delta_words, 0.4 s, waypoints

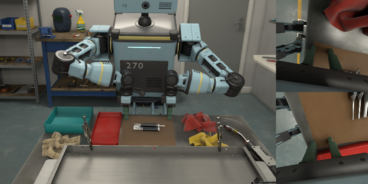R -54 645 1317, 0 100 0, -3 0 -100, 34. L 170 644 1315, 0 100 0, -3 0 -100, 35. Base. Camera 659, 0 36 93, 100 -1 0

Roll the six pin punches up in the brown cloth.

R down 2 L down 2 B500500500
